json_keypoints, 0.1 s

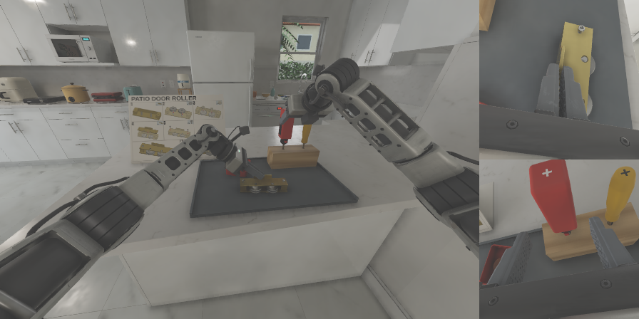R 629 -261 214, 80 -3 -60, -4 -100 -1, 66. L 562 -138 55, -9 -77 -63, -99 12 0, 3. Base. Camera 131 -12 349, 87 -12 -47, -14 -99 0
{"right": {"points": [533.2, -257.5, 285.8, 630.8, -218.6, 213.9, 627.0, -304.0, 213.3]}, "left": {"points": [572.7, -45.5, 130.2, 550.2, -136.8, 54.9, 573.5, -139.6, 54.8]}, "base": [0.0, 0.0, 0.000]}

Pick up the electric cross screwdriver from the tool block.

{"right": {"points": [544.8, -259.1, 289.4, 642.7, -220.2, 217.8, 638.9, -305.7, 217.3]}, "left": {"points": [572.6, -45.6, 130.6, 551.8, -137.1, 55.1, 571.6, -139.4, 55.1]}, "base": [-0.1, 0.0, 0.000]}
